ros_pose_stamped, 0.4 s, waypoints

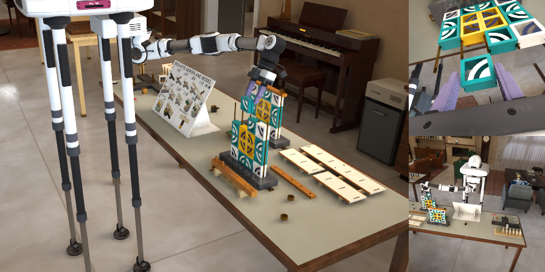R 461 -614 310, -42 -1 -91, -1 -100 1, 53. Base. Camera -475 -1890 883, 45 79 -43, 87 -49 2
pose: {position: {x: 0.4607, y: -0.6144, z: 0.3105}, orientation: {x: 0.976, y: -0.004, z: -0.216, w: 0.005}}
gripper: {position: 0.0533}
base: {forward: 0.0000, left: 0.0000, turn_left: 0.000}

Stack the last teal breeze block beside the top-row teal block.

pose: {position: {x: 0.4608, y: -0.6146, z: 0.3012}, orientation: {x: 0.976, y: -0.004, z: -0.216, w: 0.004}}
gripper: {position: 0.0434}
base: {forward: 0.0000, left: 0.0001, turn_left: 0.000}
